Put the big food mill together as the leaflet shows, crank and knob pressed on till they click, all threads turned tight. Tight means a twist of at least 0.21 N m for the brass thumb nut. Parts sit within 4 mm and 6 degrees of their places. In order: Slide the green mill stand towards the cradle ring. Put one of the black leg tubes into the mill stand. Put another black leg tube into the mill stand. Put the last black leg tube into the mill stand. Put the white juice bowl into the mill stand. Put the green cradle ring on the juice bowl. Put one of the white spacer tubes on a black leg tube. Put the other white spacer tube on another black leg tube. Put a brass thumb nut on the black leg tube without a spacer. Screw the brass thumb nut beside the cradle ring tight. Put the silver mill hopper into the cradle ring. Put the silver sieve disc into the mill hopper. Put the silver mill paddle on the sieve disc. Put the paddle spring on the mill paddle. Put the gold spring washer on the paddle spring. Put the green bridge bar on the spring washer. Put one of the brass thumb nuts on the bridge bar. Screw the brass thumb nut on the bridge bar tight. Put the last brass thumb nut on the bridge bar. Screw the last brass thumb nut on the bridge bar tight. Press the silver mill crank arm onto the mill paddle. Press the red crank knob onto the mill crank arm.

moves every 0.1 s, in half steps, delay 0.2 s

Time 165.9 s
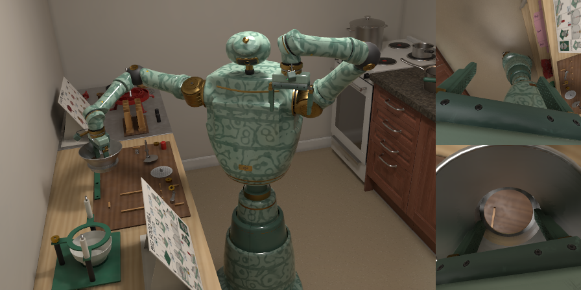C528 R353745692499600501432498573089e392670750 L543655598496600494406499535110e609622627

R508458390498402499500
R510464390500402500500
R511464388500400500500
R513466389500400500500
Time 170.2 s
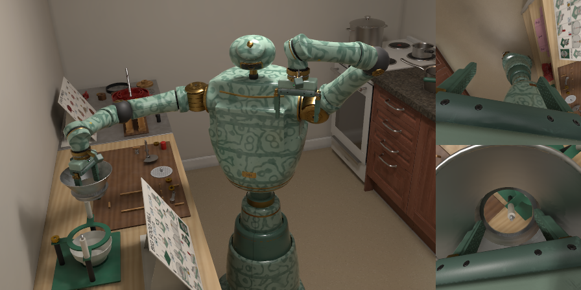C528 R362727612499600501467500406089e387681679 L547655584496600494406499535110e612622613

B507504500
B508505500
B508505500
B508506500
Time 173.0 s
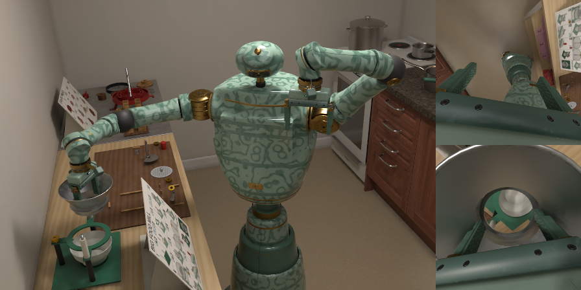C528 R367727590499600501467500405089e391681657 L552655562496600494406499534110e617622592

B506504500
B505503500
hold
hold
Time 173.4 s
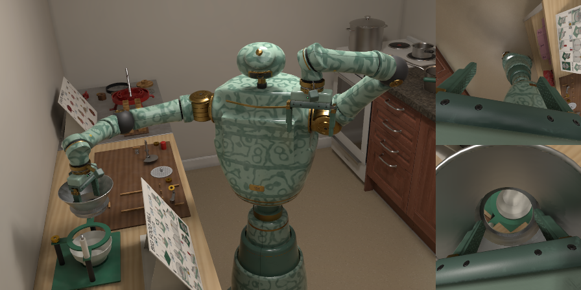C528 R368727586499600501467500405089e392681654 L553655559496600494406499534110e618622588

hold
hold
hold
hold
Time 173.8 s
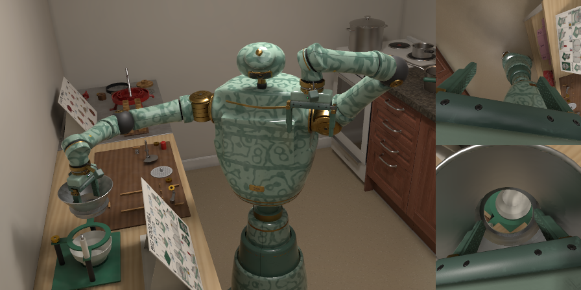C528 R368727586499600501467500405089e392681653 L552655559496600494406499534110e618622588

hold
R501498502
hold
hold
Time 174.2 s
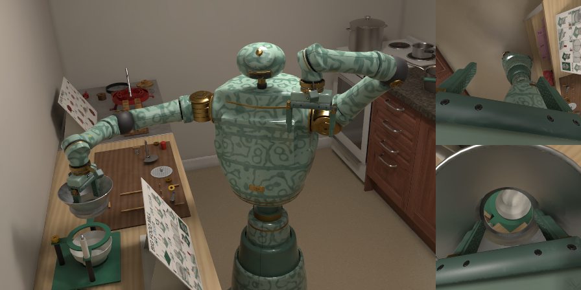C528 R368727586499600501467500405089e392681653 L552655558496600494406499534110e618622588

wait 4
R500502500
R500526500500494500500
R502556501500486500500
R501578502500474500500
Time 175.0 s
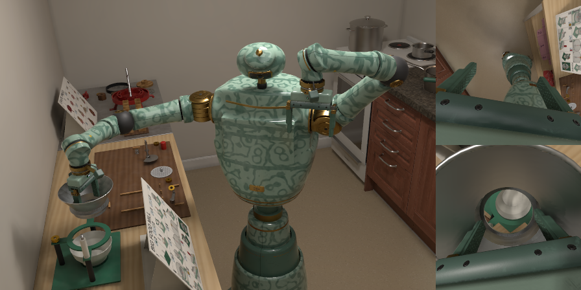C528 R368727586499600501467500405089e392681653 L552655558496600494406499534110e618622588

R499586502500466500500
R499580502500470500500
R502568501500480500500
R502540501
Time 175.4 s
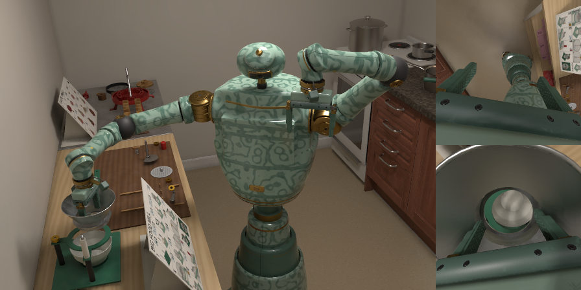C528 R368742586499600501484501401089e393688654 L552655558496600494406499534110e618622588

hold
hold
hold
hold
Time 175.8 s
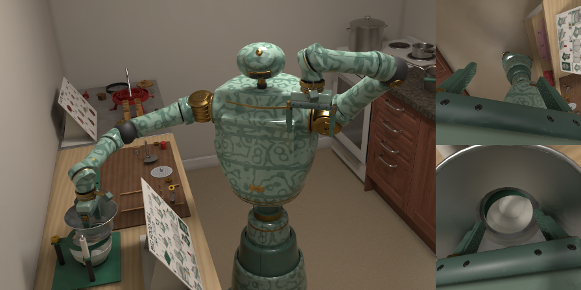C528 R368752586499600501493501400089e394691653 L552655558496600494406499534110e618622588

hold
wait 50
R496500501
R488502498
R480504498
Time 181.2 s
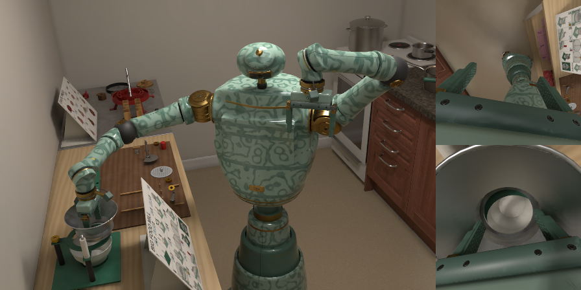C528 R368752586499600501493501400089e394691653 L552655558496600494406499534110e618622588

R471504498499500502500
R473504498
R482504499
R492506500
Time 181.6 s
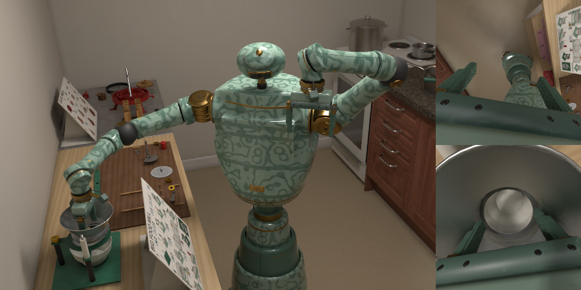C528 R363753586499600501493501400089e394692651 L552655558496600494406499534110e618622588

R498508499
R500516500
R502522501
R502522501
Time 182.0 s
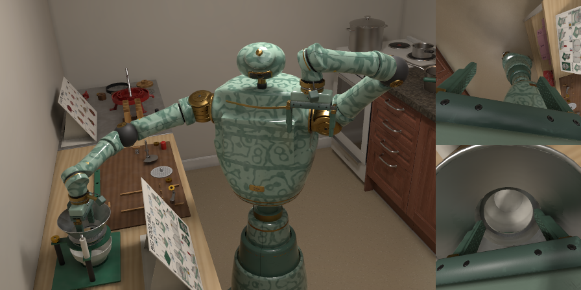C528 R361756586499600501493501400089e395692649 L552655558496600494406499534110e618622588

R501516502
hold
hold
R500502500
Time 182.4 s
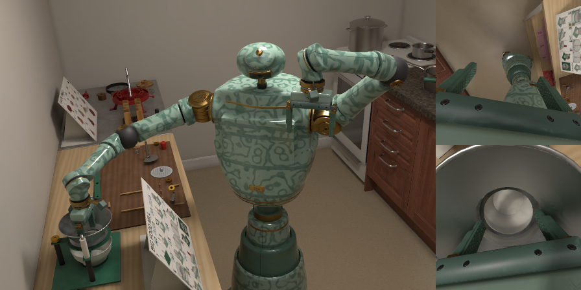C528 R361760586498600501493501400089e396694649 L552655558496600494406499534110e618622588

hold
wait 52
R499502502500500500490
R499502502500500500490
R499502502500500500490
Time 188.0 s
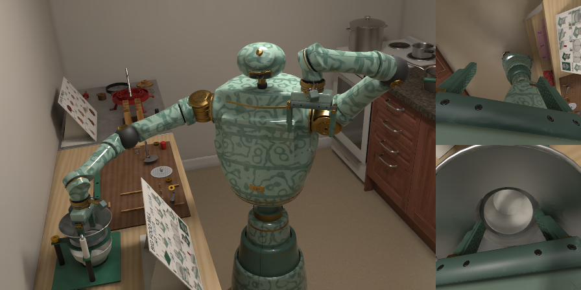C528 R361760586498600501493501400089e396694648 L553655559496600494406499534110e618622588

R500498500500500500489
hold
hold
R500484500
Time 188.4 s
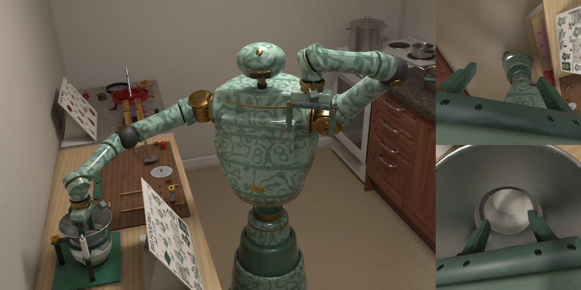C528 R361760586499600501493501400068e396695648 L552655559496600494406499534110e618622588

R500454500
R502424507
R507410519500498500500
R513414541
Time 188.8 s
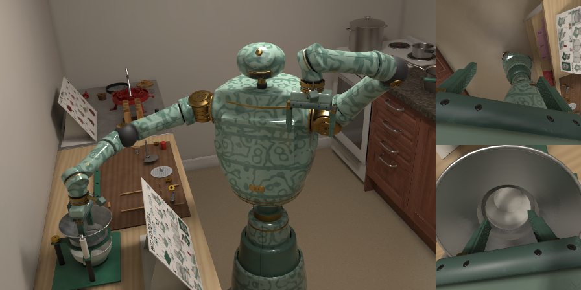C528 R361754586498600501493501400068e395693649 L552655558496600494406499534110e618622588

R519432568500498500500
R527456598500496500500
R534482621501494498500
R539506635501494498467
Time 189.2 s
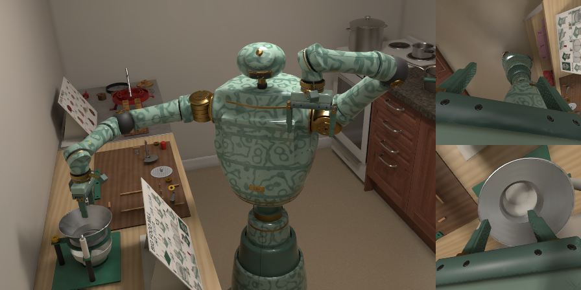C528 R364738596498600501494500400068e391685661 L552655558496600494406499534110e618622588

R540528637501494498500
R542540638501494498500
R542544638501494496500
R541544640501494496500
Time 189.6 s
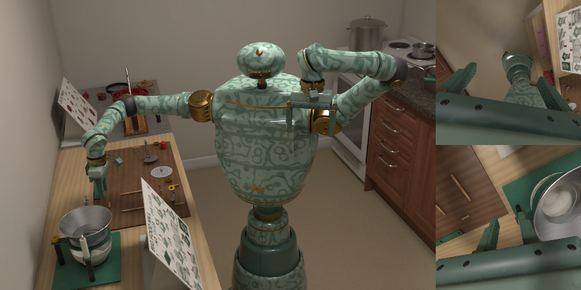C528 R372740623498600500499500400035e392679689 L552655559496600494406499534110e618622588

R541546640501494498500
R542546638501494498500e563456588
R540544637502494499500e569464583
R536552628501496498500e563472567
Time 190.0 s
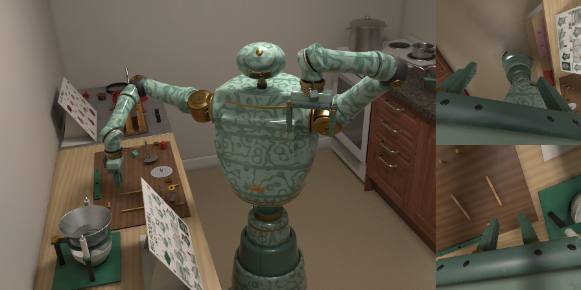C528 R381750653499600500504500400035e402668713 L552655559496600494406499534110e618622588

R533572612500496500500e547486546
R527584590500496500500e524504524
R517582560e501518504
R509564534e489518495
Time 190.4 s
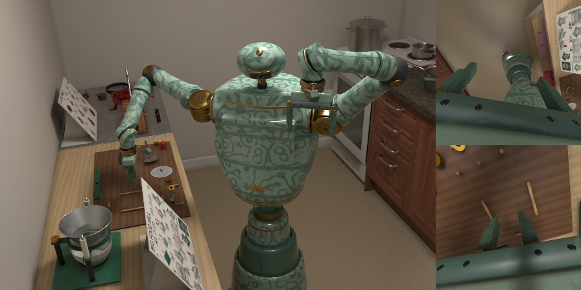C528 R389763678499600500507500400035e415663728 L553655559496600494406499534110e618622588

R504532514
hold
hold
hold
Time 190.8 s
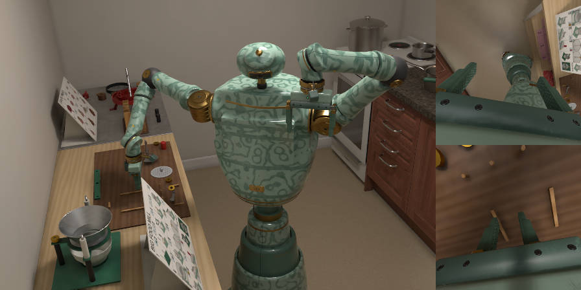C528 R391774685499600500508500400035e415666728 L552655559496600494406499534110e618622588

hold
hold
R498500499
hold
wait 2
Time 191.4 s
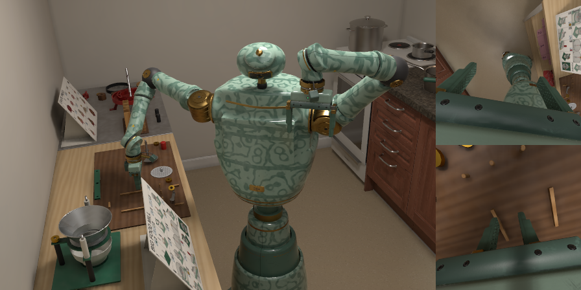C528 R390774685499600500508500400035e415666728 L552655559496600494406499534110e618622588

B500500497
B500500486
B500500469
B499500453
B499500441
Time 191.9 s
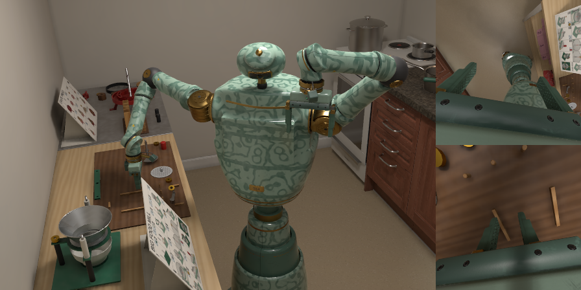C528 R391774687499600500506500400035e415666729 L551655558496600494407499536110e617622586

B499500434
B499500431
B499499434
B499499441
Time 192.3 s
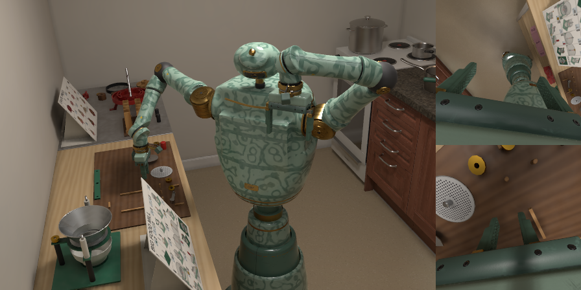C528 R397774709499600500490500400035e428666747 L534655557495600494414499551110e603622573

B499500453
B500500469
B500500486
hold
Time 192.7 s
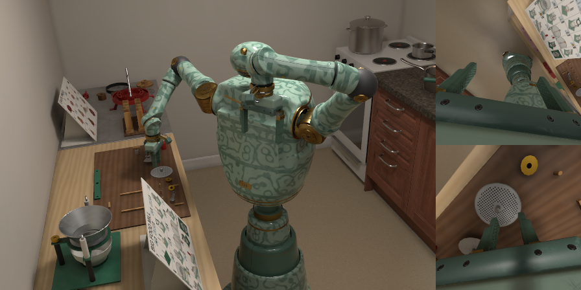C528 R407774732499600500473500404035e444666764 L515655558495600495424499565110e587622562

hold
hold
hold
hold
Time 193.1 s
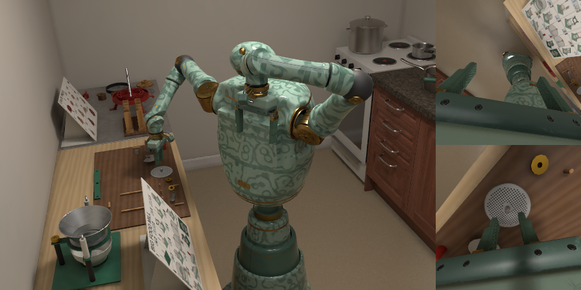C528 R408774735499600500471500404035e447666766 L513655558494600495425499567110e584622561

R500506500500506500500
R502514501500514500500
R502526501500526500500
R502538501500534500500
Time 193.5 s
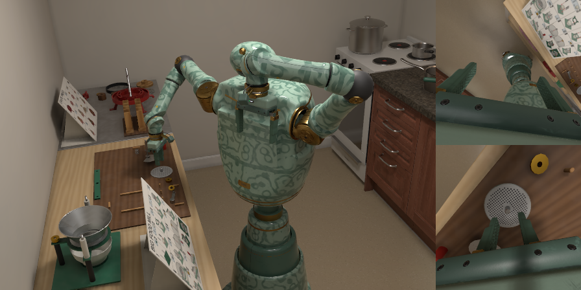C528 R408775735499600501468500405035e447666766 L513655558494600495425499567110e584622561

R500542500500530500500
R500538500500520500500e485526495
R501528502500510500500
R502518501499504502465
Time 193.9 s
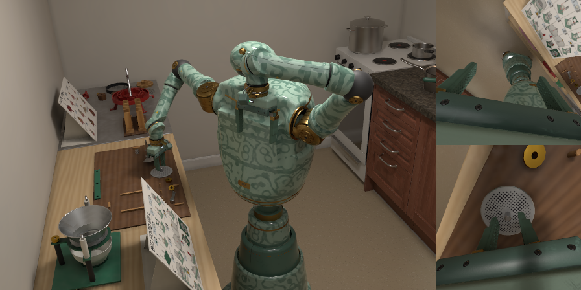C528 R409783735500600501449501414035e443670765 L513655558494600495425499567110e584622561

hold
hold
hold
R500496500
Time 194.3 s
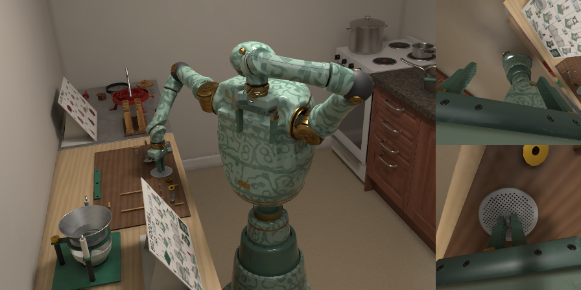C528 R409786735499600501446500416011e442673765 L513655558494600495425499567110e584622561

R500478500
R499456498
R493438489
R483428474e519478506
R464424445501498498500e495490496
